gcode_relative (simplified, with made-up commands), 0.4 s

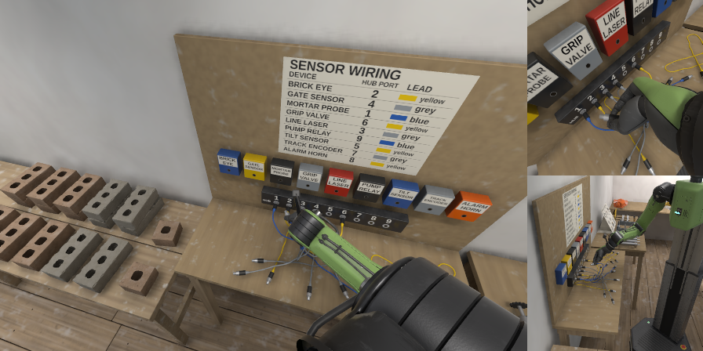R 435 -369 1019, 70 15 -70, -21 -89 -40, 3, tips 15 34 124, 16 59 126, 7 45 63, -10 43 55. Base. Head -34 46. Camera 116 -46 1674, 58 -39 -72, -56 -83 0

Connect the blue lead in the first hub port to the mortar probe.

G91 G1 X35.1 Y-1.7 Z23.1 A6.1 B0.5 C-15.0 S0.0
